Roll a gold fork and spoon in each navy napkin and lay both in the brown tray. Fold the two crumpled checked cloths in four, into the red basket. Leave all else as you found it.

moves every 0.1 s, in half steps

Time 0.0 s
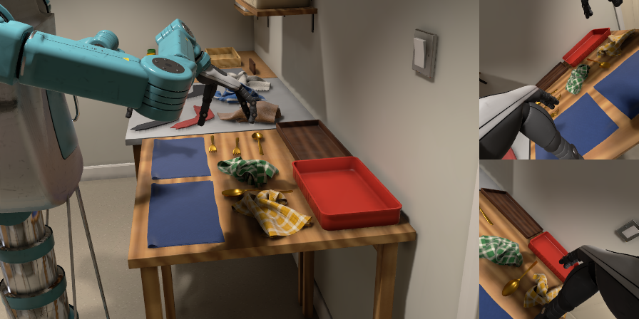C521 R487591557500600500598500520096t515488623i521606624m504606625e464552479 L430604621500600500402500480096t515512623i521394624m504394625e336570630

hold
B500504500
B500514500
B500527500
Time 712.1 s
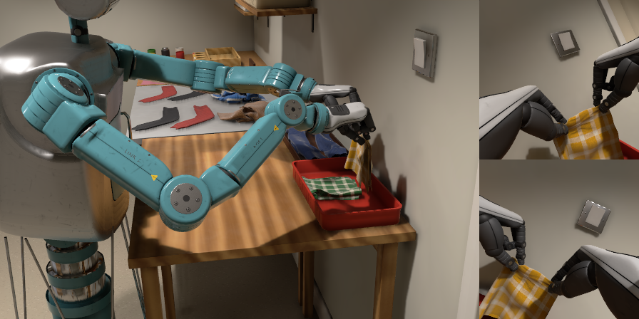C521 R566598536550577540584447498000t515538626i518552626m507545564e470606476 L567598559547577458415553503000t512463625i517449626m507455564e472582633

R527522490500500496500 L527522490500500496500
R527522490498500496500 L529524490500500496500
R527524490498500496500 L527522490500500496500
R529522490500502496500 L527522490500498496500
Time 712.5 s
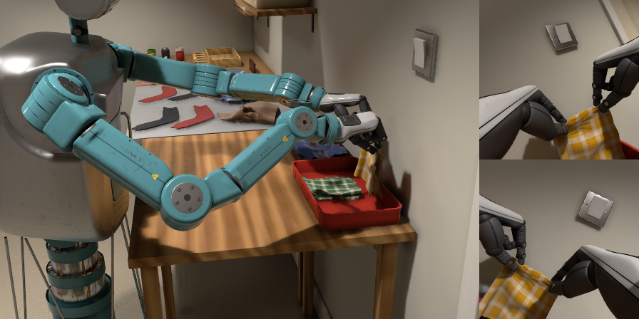C521 R572603534552576539583444498000t515538626i518552626m507545564e470606477 L573603557549576458417555503000t512463625i517449626m507455564e473584626

R529522490500502496500 L527522492498498496500
R525520492500500496500 L527522492498500496500
R514514495 L516514495
hold
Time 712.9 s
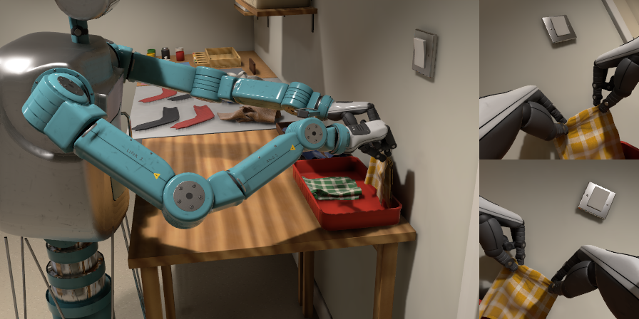C521 R576607533554575539582443497000t515538626i518552626m507545564e471606478 L577607555551575458418557502000t512463625i517449626m507455564e474585619

hold
hold
hold
hold
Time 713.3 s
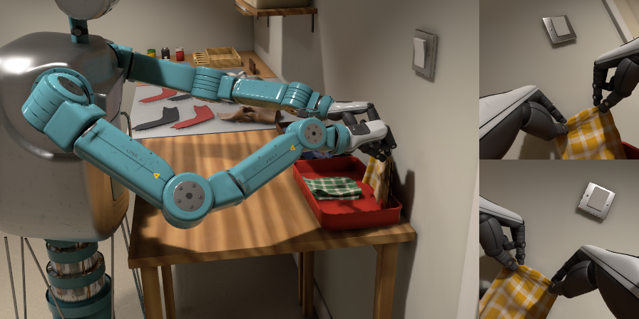C521 R576606533554575539582442497000t515538626i518552626m507545564e471606478 L577606555551575458418557502000t512463625i517449626m507455564e474585619

hold
hold
hold
hold
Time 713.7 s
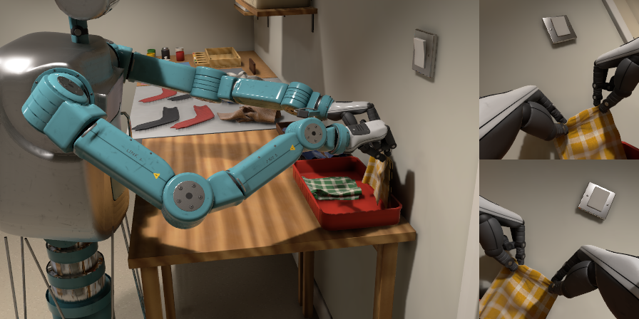C521 R576606533554575539582443497000t515538626i518552626m507545564e471606478 L577606555551575458418557502000t512463625i517449626m507455564e474585619

hold
hold
hold
hold
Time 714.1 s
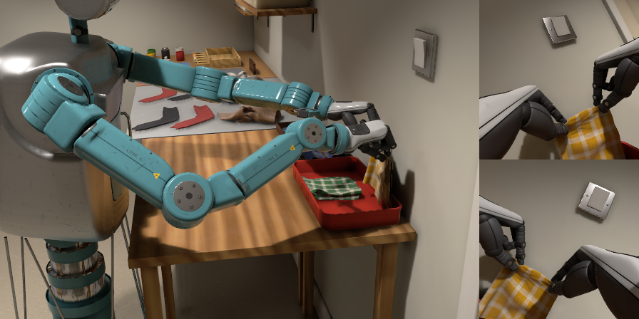C521 R576606533554575539582443497000t515538626i518552626m507545564e471606478 L577606555551575458418557502000t512463625i517449626m507455564e474585619

hold
hold
hold
hold
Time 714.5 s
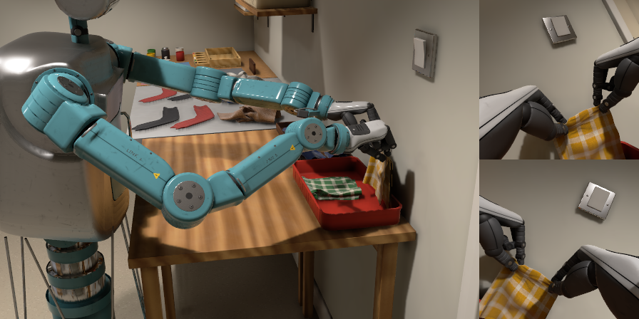C521 R576606533554575539582443497000t515538626i518552626m507545564e471606478 L577606555551575458418557502000t512463625i517449626m507455564e474585619

hold
hold
R504504498 L506504497
R510508497 L510508495500500498500
